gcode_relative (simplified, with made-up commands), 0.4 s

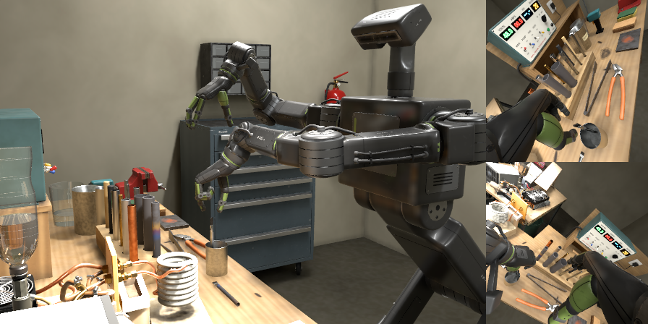R 373 -372 398, 0 0 -100, 100 0 0, 96, tips 15 -12 123, 21 106 124, 4 106 125, -13 107 122, -28 104 102. L 423 -264 186, 1 0 -100, -77 64 0, 17, tips 15 -25 124, 15 -69 125, 6 -44 74, -10 -40 66, -21 -39 60. Camera 923 887 536, -45 -87 -18, -89 46 0

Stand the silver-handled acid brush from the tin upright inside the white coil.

T1 G91 G1 X0.1 Y0.0 Z0.0
T2 G91 G1 X-0.4 Y0.4 Z-1.8
